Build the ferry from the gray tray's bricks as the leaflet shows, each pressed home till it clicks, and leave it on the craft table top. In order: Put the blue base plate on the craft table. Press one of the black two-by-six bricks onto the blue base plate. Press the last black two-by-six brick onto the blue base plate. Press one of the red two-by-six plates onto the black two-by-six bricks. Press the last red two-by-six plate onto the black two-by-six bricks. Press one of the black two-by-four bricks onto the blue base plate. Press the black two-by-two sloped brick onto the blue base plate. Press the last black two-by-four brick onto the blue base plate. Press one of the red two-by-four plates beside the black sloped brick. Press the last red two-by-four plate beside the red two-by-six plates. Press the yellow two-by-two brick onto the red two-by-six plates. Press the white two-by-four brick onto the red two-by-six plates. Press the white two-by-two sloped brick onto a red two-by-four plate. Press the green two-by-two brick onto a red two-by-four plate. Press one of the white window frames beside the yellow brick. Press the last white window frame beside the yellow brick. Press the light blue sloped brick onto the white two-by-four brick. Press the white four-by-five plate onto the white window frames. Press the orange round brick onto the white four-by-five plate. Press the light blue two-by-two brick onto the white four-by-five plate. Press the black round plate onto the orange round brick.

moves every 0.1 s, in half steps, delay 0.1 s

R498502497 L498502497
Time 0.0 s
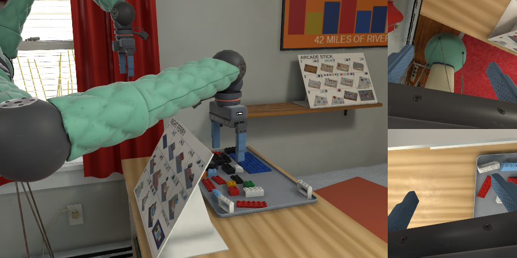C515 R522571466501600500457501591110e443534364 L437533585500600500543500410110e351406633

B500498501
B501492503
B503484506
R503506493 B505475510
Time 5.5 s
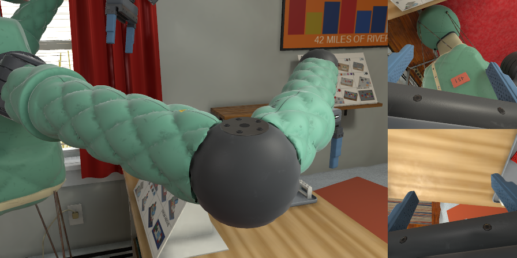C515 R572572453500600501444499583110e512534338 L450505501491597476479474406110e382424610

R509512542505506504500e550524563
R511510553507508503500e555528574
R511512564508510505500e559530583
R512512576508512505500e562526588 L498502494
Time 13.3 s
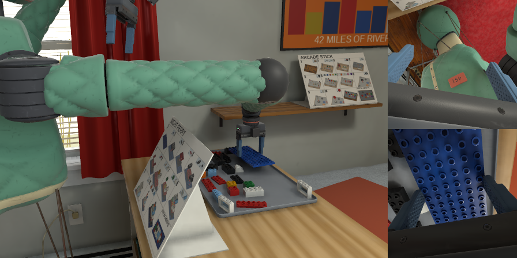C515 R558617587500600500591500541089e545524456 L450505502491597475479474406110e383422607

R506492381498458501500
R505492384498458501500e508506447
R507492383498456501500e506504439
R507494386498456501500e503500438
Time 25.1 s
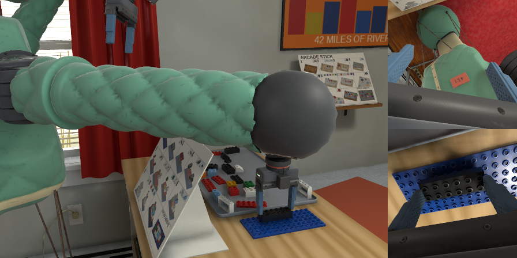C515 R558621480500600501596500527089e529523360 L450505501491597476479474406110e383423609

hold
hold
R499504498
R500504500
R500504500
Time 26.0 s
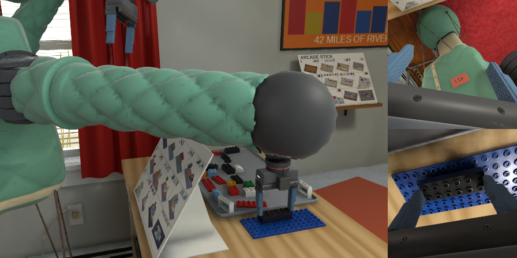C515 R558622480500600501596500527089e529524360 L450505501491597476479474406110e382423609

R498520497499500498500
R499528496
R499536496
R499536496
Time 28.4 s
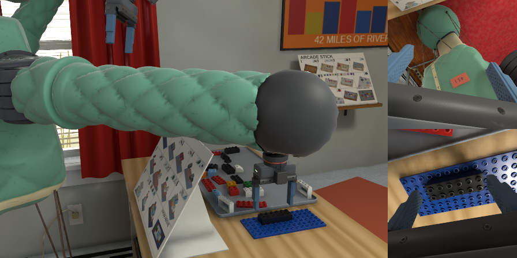C515 R556617486500600500597500524100e533522367 L450505501491597476479474406110e382423610

R449492605500520500500e555498624
R447492606500520500500e552500634
R449494605500520500500e547498634
R449496605502520499500e541502643
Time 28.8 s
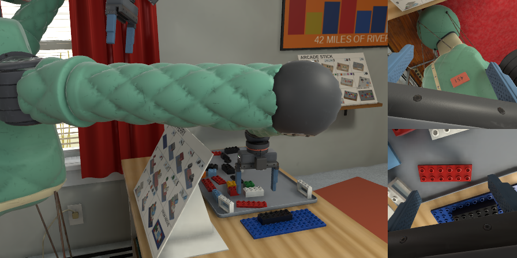C515 R545615508500600499600500509101e541521387 L450505501491597476479474406110e383423609

R449498605503520501500e535504645 Le500526529
R447502606501520502500e529512643
R450498607500520500500e523508645
R447506606500520500500e516514649
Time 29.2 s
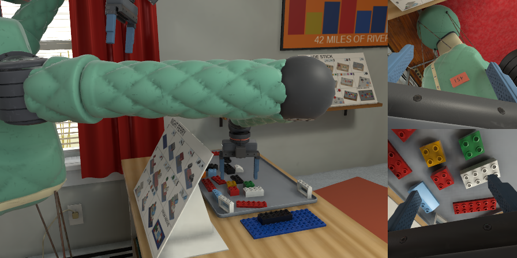C515 R535614531500600500600500494101e547521411 L450505501491597476479474406110e382423609

R450504607502518499500e509518649
R450504607502518499500e501518648
R451508604502520499500e497520648
R448512603500520500500e488526646
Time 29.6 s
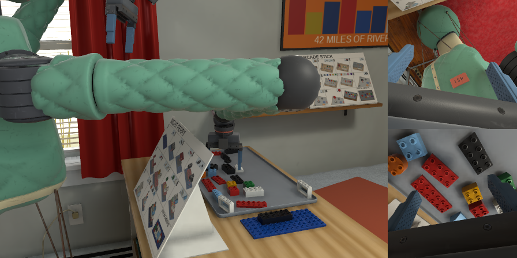C515 R524616555500600500598500480101e548522436 L450505501491597476479474406110e383423609

R450510602502520499500e482528644
R450514602503520501500e476528642
R462516580503514501500e475530619 Le499528534
R472518556500510500500
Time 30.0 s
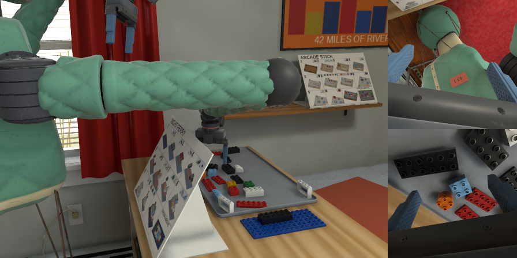C515 R514618577500600500594500466101e544526459 L450506501491597476479474406110e382424608

R488512525502506499500
hold
hold
hold
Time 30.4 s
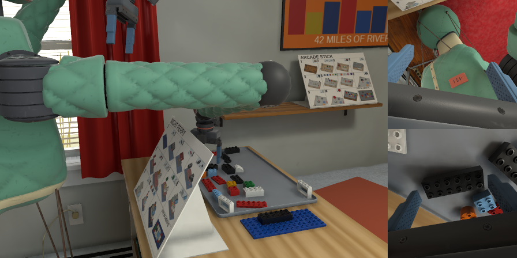C515 R511621583500600500593500463101e544526462 L450505502491597475479474406110e383422607

hold
hold
hold
R501504504
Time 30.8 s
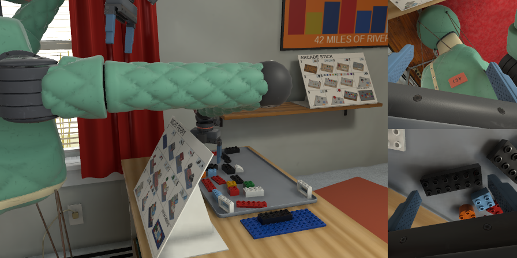C515 R511620582500600501593500463101e543527462 L450505500491597476479475406110e383422608

hold
hold
hold
hold
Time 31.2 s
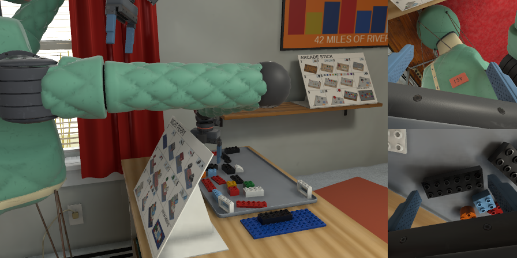C515 R511621583500600500593500463101e543527463 L450505502491597475479474406110e383423608

R499506491
R499516491
R500518493
R501510497
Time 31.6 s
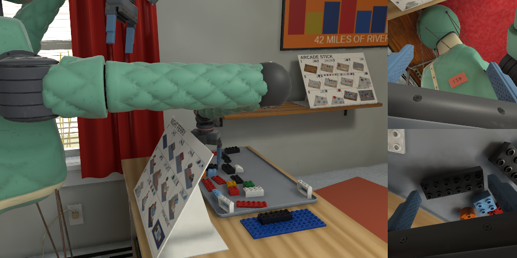C515 R511623583500600500593500463101e543528462 L450505501491597476479474406110e383422607

hold
R500504500
hold
R499502498500500500460
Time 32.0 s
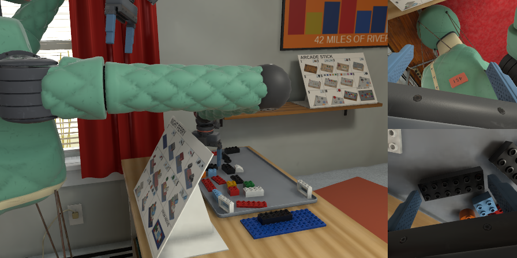C515 R511624582500600500593500463101e543529463 L450505501491597476479474406110e383423608

R499500498500500500460
R499500496500500500460
R499500496500500500460
R499500496500500500490
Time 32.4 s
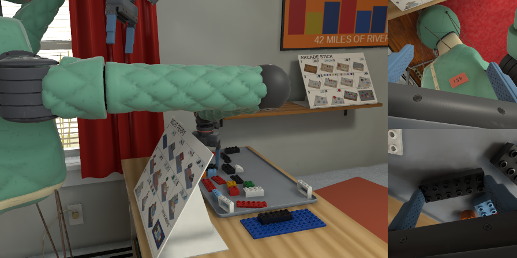C515 R511624583500600500593500463089e543528463 L450505502491597475479474406110e383422608

R499500496500500500490
R499498496500500500490
R501492497
R501482497
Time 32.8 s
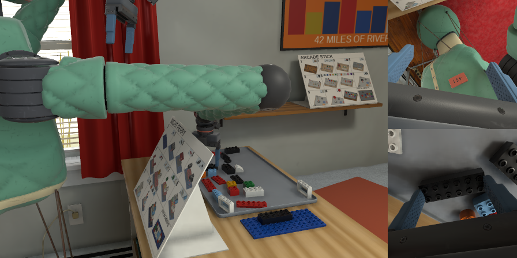C515 R511623582500600500593500463089e543528462 L450505501491597476479474406110e383422607

R499470498
R499462496
R508468480500496500500
R518474457500492500500
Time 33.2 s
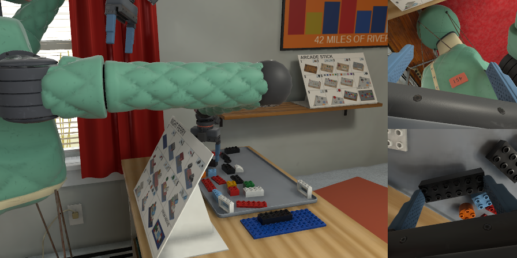C515 R511617582500600500593500463089e544524460 L450505501491597476479474406110e383423608

R529482428500488500500
R542486403500484500500e512498442
R548490390500482500500e511496429
R548490387500482500500e508500428
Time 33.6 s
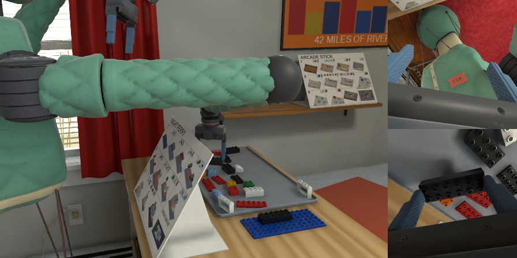C515 R519613567500600500596500472089e547521440 L450505501491597475479474406110e383422607

R548494390500484500500e504504430 Le492538543
R546496396498484501500e501502432
R546498398498482501500e498504435
R549496399498482501500
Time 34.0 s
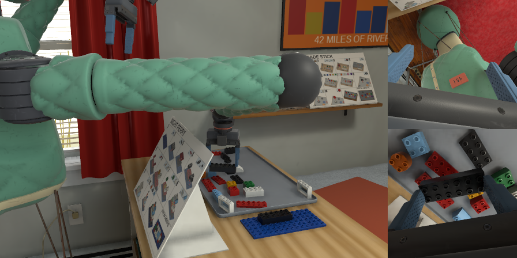C515 R528611543500600501599500485089e547519417 L450505500491597476479475406110e383422608

R549504392499482498500
R545502394500482500500
R547500393500482500500e486500431
R547502393500482500500
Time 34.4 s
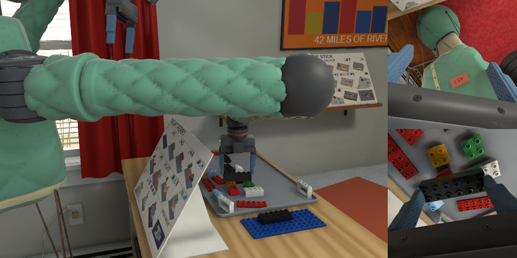C515 R537611524500600501600500497089e544520399 L450505501491597475479474406110e383423609

R546504391500482500500
R545508394498484501500
R547510393497484499500e478506445
R547510393499482498500e476504444
